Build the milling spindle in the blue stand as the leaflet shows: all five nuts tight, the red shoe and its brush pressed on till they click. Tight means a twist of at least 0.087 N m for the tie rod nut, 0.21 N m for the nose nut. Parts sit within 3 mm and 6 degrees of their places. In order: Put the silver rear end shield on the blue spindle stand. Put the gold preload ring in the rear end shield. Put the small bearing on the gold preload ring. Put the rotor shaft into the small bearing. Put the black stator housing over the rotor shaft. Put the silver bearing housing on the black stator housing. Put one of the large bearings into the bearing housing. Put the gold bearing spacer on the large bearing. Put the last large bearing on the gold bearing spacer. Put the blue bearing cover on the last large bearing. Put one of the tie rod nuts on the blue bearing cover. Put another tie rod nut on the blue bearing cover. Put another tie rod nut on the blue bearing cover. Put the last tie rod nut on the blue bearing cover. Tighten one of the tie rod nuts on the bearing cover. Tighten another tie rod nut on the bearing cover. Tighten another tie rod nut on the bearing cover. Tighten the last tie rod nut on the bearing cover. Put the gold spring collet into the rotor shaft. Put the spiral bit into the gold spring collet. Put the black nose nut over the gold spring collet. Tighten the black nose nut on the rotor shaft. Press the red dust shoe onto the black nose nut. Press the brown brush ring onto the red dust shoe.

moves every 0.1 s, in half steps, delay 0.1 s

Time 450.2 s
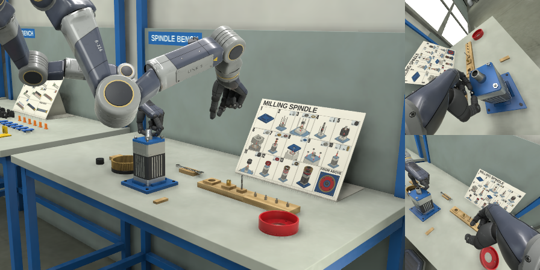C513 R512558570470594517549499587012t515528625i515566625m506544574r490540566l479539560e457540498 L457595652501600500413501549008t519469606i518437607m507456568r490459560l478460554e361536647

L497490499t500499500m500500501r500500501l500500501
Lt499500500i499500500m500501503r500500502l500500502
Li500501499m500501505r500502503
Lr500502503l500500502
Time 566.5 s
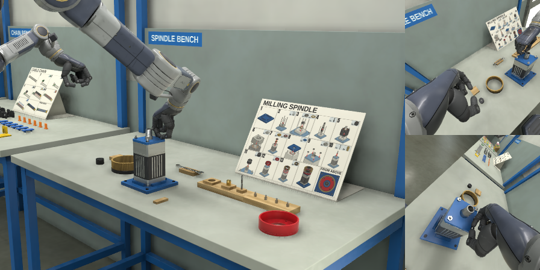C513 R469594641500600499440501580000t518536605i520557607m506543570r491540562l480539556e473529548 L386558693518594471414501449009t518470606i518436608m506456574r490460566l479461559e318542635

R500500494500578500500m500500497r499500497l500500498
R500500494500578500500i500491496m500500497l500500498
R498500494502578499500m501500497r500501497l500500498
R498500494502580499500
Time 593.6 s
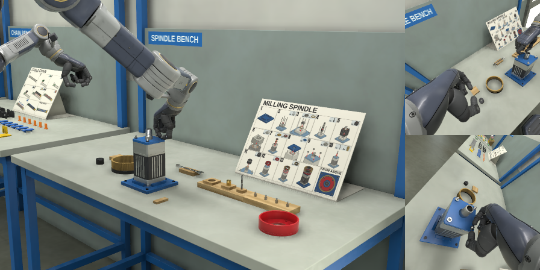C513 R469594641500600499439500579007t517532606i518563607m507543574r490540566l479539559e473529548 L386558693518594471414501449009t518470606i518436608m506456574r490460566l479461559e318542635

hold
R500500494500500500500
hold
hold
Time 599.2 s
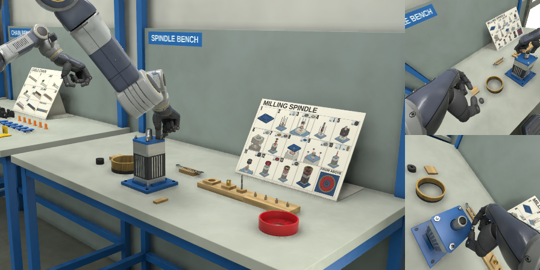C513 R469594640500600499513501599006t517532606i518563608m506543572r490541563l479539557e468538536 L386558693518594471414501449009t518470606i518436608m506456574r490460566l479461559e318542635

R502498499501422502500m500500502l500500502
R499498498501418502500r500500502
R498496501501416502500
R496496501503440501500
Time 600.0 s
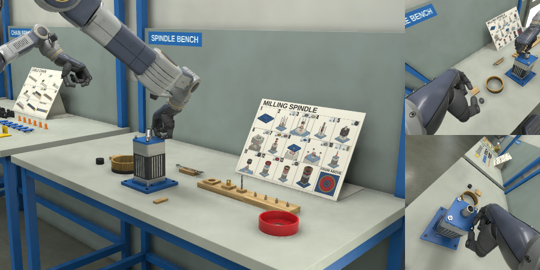C513 R469594641500600499437500578007t517531607i518563608m506543574r490540566l479539559e473529548 L386558693518594471414501449009t518470606i518436608m506456574r490460566l479461559e318542635

hold
R501498497500512500500t500501500i500499500
R501498497500546500500t501504499i501497499m500500499r500500499l500500499e502510465
R499498496500564500500t500501500i500499500m500501500r499500500l500500501e493524453
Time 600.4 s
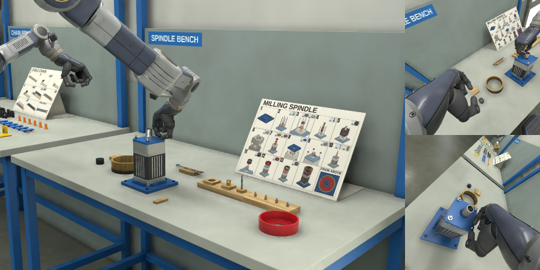C513 R469594640500600499440500580007t517531607i518563608m506543574r490540566l479539559e473529547 L386558693518594471414501449009t518470606i518436608m506456574r490460566l479461559e318542635

R497498497502542499500t500503499i500497499m500500499r500500499l500500499
R499502496t500499500i499500500m500500501r500500501l500500501e487516494
R501504497500502500500
R499506498t500503501i500496501
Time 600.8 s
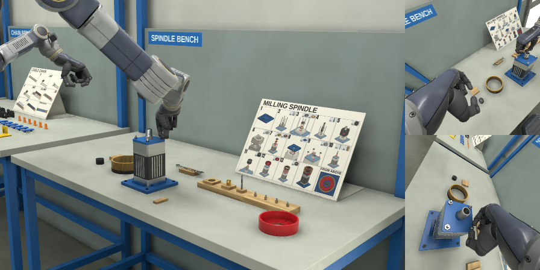C513 R469594640500600500467500595003t518534606i518560607m506543573r490540565l479539559e472533540 L386558693518594471414501449009t518470606i518436608m506456574r490460566l479461559e318542635

R499504498t500504500
R499504496t500504500
Rt500498499i501495500
Ri500497500
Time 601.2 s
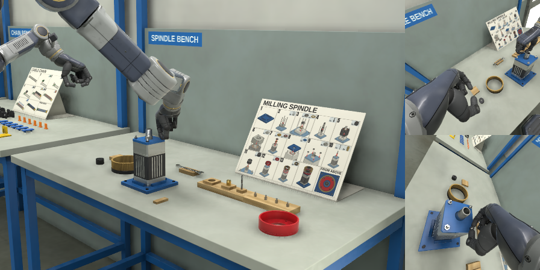C513 R469594641500600500467500595000t518535607i518557608m506543574r490540566l479539560e471534540 L386558693518594471414501449009t518470606i518436608m506456574r490460566l479461559e318542635

Rt501502498i501497498m500500499r500500499l500500499
Rt501504498i501497498m500500498r500500498l500501498
Rt501505498i501496498m500500497r500500497
Rl501501498
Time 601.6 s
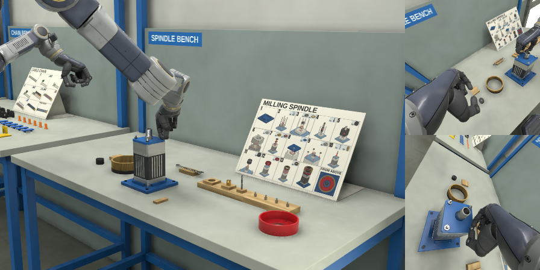C513 R469595641500600500467500595000t518535605i519556607m506543573r490540565l478539559e471534541 L386558693518594471414501449009t518470606i518436608m506456574r490460566l479461559e318542635

Rt500504499m500500498r500501498l501500498
R498504494500502500500t500505498i501495497r500501498
R498504494500510500500i501494497m500500498
R500504494498518501500t500506498i501493497l500500499
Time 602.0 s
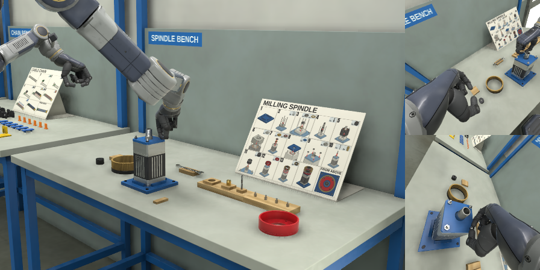C513 R469595641499600500468500595000t518535606i519556607m506543571r490541563l479540557e471534540 L386558693518594471414501449009t518470606i518436608m506456574r490460566l479461559e318542635

R500504494498522501500
R500504494499524498500t501507497i501492496r500500499
R500504494499524498500
R500504494500524500500t501509496i501491495m500501499l500500499
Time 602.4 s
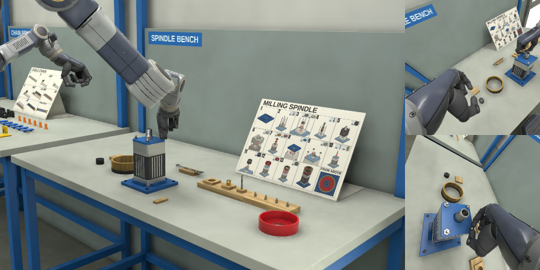C513 R469594641500600500485500599000t517535606i519556608m506543569r490541562l479540556e469536538 L386558693518594471414501449009t518470606i518436608m506456574r490460566l479461559e318542635

R500504494500524500500
R500504494500520500500t501510495i502490494r500501499
hold
R500504496498504501500t502511494i502488493m500500499r500501499l500501499
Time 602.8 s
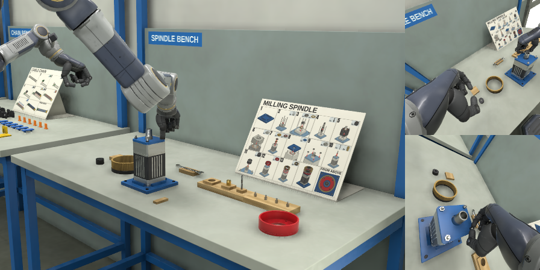C513 R469594640500600500500500600000t517536606i519556608m507544568r490541561l479540555e467538536 L386558693518594471414501449009t518470606i518436608m506456574r490460566l479461559e318542635

hold
R498504494t502512494i502487493r500500499
R496504495499502498500
R496504495499512498500t502513493i499487491m500500499l500500499
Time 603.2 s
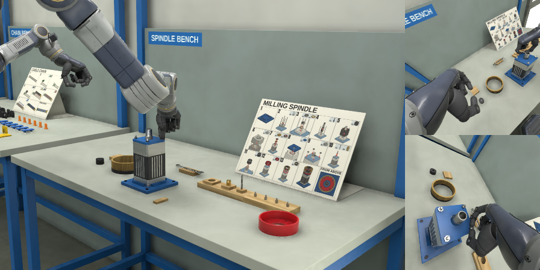C513 R469594640499600500502500600000t517536605i521556608m507544567r490542560l478541554e467539536 L386558693518594471414501449009t518470606i518436608m506456574r490460566l479461559e318542635

R500504494500520500500
R500504494498522501500t503515492i503486490m500500498r499501499
R500504494498522501500
R500504494500524500500t503516491i503484489r500501499e490506502
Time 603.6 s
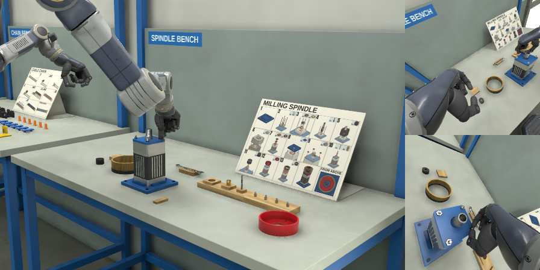C513 R469594640500600500516500599000t517536606i519556608m507544566r490542559l478541553e464541536 L386558693518594471414501449009t518470606i518436608m506456574r490460566l479461559e318542635

R498504494500524500500
R498504494497524499500t503517490i503483488r500500499l501500499
R498504494497520499500
R498504494500512500500t504518489i503482487m500500499r500500499
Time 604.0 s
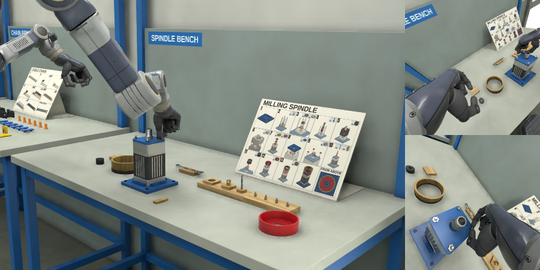C513 R469594640500600500531500595000t517536606i520556608m507544565r490543558l478541553e462542536 L386558693518594471414501449009t518470606i518436608m506456574r490460566l479461559e318541635

hold
hold
R498504494498510501500t504520488i504481486m500501499r500500499l500501499
R498504494498518501500
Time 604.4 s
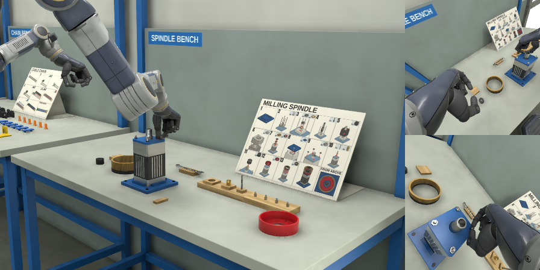C513 R469594640500600500537500593000t517536606i519556608m507544564r490542558l479541552e460543537 L386558693518594471414501449009t518470606i518436608m506456574r490460566l479461559e318542635

R498504494500522500500t504521487i504480485r499501498
R498504494500524500500
R498504494498524501500
R498504494498524501500
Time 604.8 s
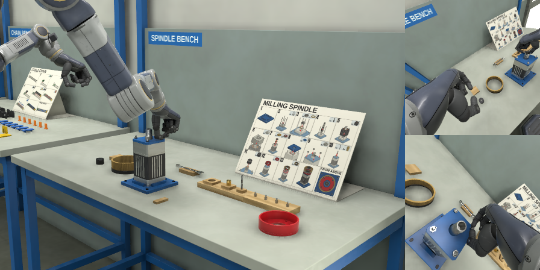C513 R469594640499600500552500586000t517536606i519556608m507545564r490543556l478542551e457545538 L386558693518594471414501449009t518470606i518436608m506456574r490460566l479461559e318542635

R498504494499524498500
R498504494499522498500
R498504494498514501500
hold
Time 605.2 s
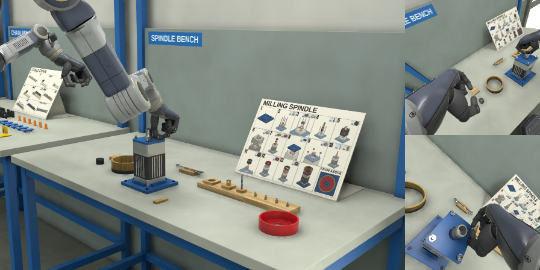C513 R469594640500600500565500576000t516536606i519556608m507545564r489543556l478542551e455545540 L386558693518594471414501449009t518470606i518436608m506456574r490460566l479461559e318542635

hold
R498504494500508500500
R498504494500516500500
R498504494498520501500
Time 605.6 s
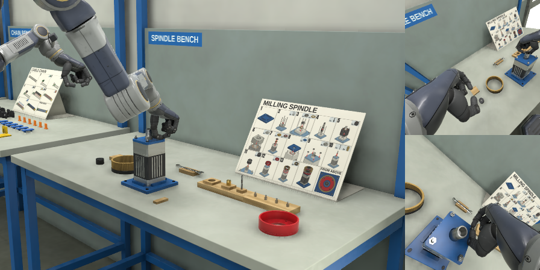C513 R469594640500600500568500573000t516536606i519556608m507545564r489543556l478542551e455545541 L386558693518594471414501449009t518470606i518436608m506456574r490460566l479461559e318542635

R498504494498520501500
R498504494500520500500
R498504494500518500500
R498504494498512501500
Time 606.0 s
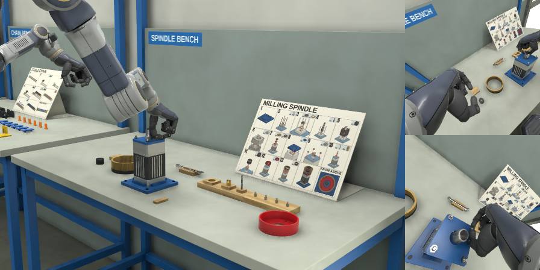C513 R469594640500600500578500563000t516536606i519556608m507545564r489543556l478542551e453545544 L386558693518594471414501449009t518470606i518436608m506456574r490460566l479461559e318542635

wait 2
Rt505516491i503484489m500500499
Rt502506497i501494497
Rt500499500i500501500m500500501
Rt500498500i500502500m500500501
Rt500496500i500504500
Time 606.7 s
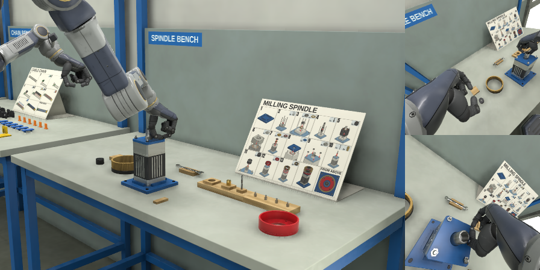C513 R469594640500600500580500560000t516536606i519557608m507545564r489543556l478542551e453545544 L386558693518594471414501449009t518470606i518436608m506456574r490460566l479461559e318542635

Rt500495500i500505500
Ri498508501m500499504r500498503l500499502
Rt501498501i498508501m500500506r500499503l501498505
Ri498507501m500500506r500498506l500499504
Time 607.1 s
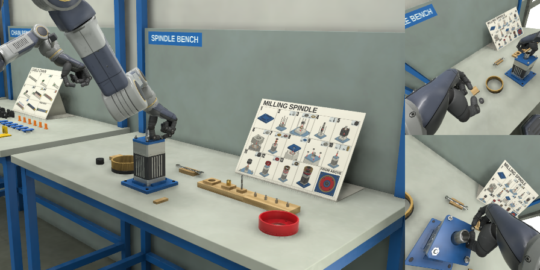C513 R469595639500600499580501560008t516531605i518562607m507544566r490542557l478541552e453545544 L386558693518594471414501449009t518470606i518436608m506456574r490460566l479461559e318542635

R499494498i499501500m500500505l500499502
R499488498i500498500m500499504l500500502
Rm500499503r500500502
Rr500500502
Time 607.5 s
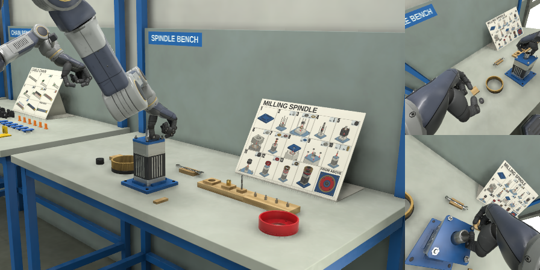C513 R469594640499600499580501560009t517530607i517565608m507544573r490541562l478540556e454545544 L386558693518594471414501449009t518470606i518436608m506456574r490460566l479461559e318542635

Rm500500501l501500502
Rr500500502
R501498497500492500500
R501500497500456500500r500500502l500500501e518498474
